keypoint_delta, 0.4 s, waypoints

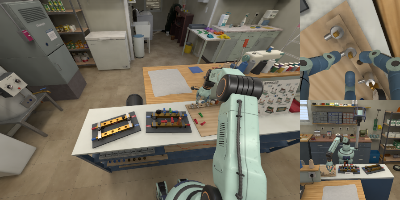R 417 626 570, 0 100 0, 78 0 62, 34, tips 0 -25 147, 21 13 146, -22 13 147. Base. Head -6 47. Camera 715, 0 73 68, 100 0 0

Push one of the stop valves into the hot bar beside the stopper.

R499511502497500496504500502t500500500i500500500m499500500 B500500500 E499500
